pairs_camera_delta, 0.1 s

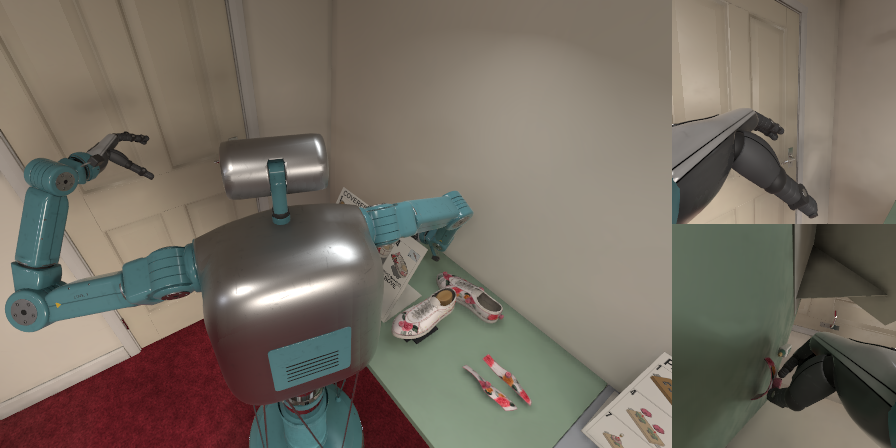R 294 35 1508, 3 -14 99, -100 -10 2, 11, tips 15 29 125, 15 65 125, 6 43 74. L -491 -174 914, 60 11 79, 32 87 -37, 96, tips 15 12 123, 21 -106 124, 4 -106 125. Base. Camera 1038, 2 -76 -65

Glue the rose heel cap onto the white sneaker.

R: position x=+0 y=+0 z=+0 grip=-7 thumb thumb_x=-1 thumb_y=+6 thumb_z=-1 index index_x=+0 index_y=-3 index_z=+0 middle middle_x=+0 middle_y=+0 middle_z=+0 | L: position x=+0 y=+0 z=+0 | base forward=+0 left=+0 turn_left=+0.0
